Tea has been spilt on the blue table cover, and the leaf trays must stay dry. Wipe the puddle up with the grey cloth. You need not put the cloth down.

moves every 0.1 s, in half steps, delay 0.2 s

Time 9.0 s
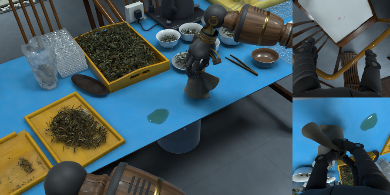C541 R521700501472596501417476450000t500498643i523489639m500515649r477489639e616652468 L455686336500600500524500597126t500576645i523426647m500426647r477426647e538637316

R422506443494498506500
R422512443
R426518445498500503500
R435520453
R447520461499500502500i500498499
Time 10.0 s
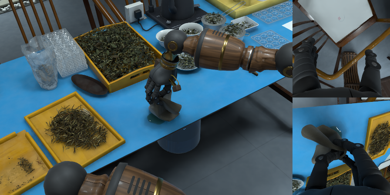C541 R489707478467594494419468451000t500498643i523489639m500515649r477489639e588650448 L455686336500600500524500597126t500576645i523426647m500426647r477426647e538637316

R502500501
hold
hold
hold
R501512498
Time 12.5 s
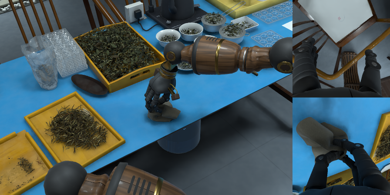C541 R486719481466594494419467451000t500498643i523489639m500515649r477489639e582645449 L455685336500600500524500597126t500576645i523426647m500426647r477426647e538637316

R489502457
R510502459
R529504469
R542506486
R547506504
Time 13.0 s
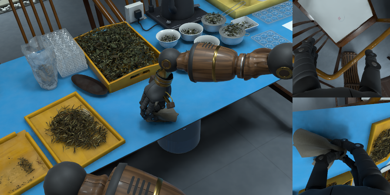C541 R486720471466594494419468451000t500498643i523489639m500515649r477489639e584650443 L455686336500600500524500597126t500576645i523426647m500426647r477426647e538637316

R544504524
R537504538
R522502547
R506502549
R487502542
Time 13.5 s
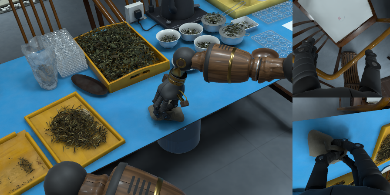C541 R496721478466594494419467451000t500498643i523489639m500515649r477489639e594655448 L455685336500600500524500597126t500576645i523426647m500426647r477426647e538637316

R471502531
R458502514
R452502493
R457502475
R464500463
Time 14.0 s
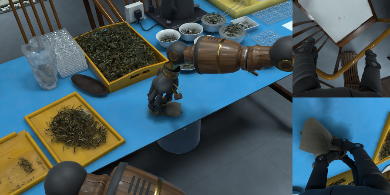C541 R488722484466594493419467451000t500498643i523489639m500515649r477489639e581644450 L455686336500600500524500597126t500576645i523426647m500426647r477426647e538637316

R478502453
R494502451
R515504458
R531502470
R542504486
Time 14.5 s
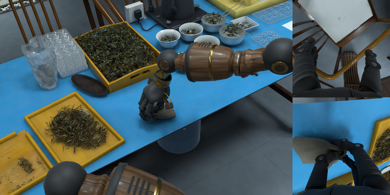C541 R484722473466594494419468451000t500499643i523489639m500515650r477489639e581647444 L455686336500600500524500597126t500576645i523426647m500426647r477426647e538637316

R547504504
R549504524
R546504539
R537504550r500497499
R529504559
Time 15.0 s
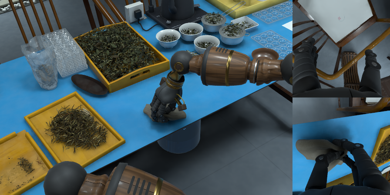C541 R495723475466594494419467451000t500499642i523489639m500516650r477490639e594656446 L455685336500600500524500597126t500576645i523426647m500426647r477426647e538637316

R526496552
R527484536
R525468523
R519446515
R517428514
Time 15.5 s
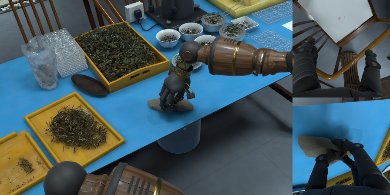C541 R502719486466594494419467451000t500499642i523489639m500516650r477489640e599655453 L455686336500600500524500597126t500576645i523426647m500426647r477426647e538637316

R522418517
R530420527
R545430538
R546446539
R539468532
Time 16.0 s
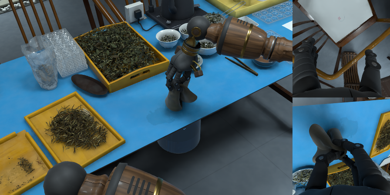C541 R510699493466594494419468451000t500499642i523489639m500516650r477489640e609653463 L455686336500600500524500597126t500576645i523426647m500426647r477426647e538637316

R523484520
hold
hold
hold
hold
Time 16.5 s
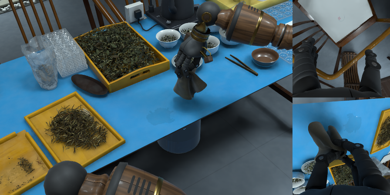C541 R516694497466594494419467451000t500499642i523489639m500516650r477489640e614651468 L455686336500600500524500597126t500576645i523426647m500426647r477426647e538637316

hold
hold
hold
hold
hold
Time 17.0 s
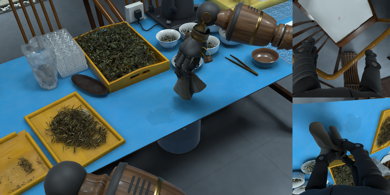C541 R516694497466594494419467451000t500499642i523489639m500516650r477489640e614651468 L455686336500600500524500597126t500576645i523426647m500426647r477426647e538637316

hold
hold
hold
hold
hold
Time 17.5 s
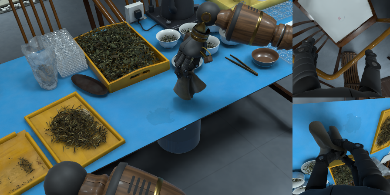C541 R516694497466594494419467451000t500499642i523489639m500516650r477489640e614651468 L455686336500600500524500597126t500576645i523426647m500426647r477426647e538637316

hold
hold
hold
hold
hold
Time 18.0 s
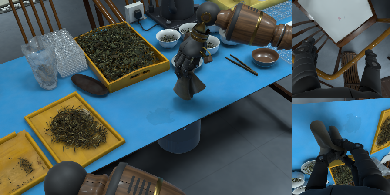C541 R516694497466594494419467451000t500499642i523489639m500516650r477489640e614651468 L455686336500600500524500597126t500576645i523426647m500426647r477426647e538637316

done
